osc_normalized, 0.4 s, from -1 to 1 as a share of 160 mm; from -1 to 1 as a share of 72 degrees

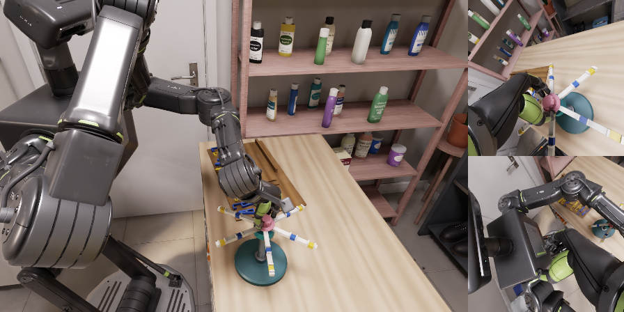R 172 -93 528, -82 1 -57, 42 68 -60, 49, tips 15 15 124, 21 79 125, 4 79 125, -12 80 122, -27 82 110. L 510 -70 186, 0 0 -100, -50 -87 0, 39, tips 15 -20 124, 24 -74 125, 6 -74 126, -10 -40 66, -21 -39 60. Base. Camera 487 -596 759, -9 80 -59, 99 13 2

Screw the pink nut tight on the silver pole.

[0.001, 0.003, 0.000, 0.000, 0.000, 0.000, -0.03, 0.000, 0.000, 0.000, 0.000, 0.000, 0.000, 0.000, 0.000, 0.000, 0.000, 0.000, 0.000, 0.000, 0.000, 0.000, 0.000, 0.002, 0.000, 0.000, 0.001, -0.004, 0.32, 0.001, -0.030, 0.000, 0.000, 0.032, 0.000, 0.000, 0.030, 0.000, 0.000, 0.000, 0.000, 0.000, 0.000, 0.000, 0.000, 0.000, 0.000]
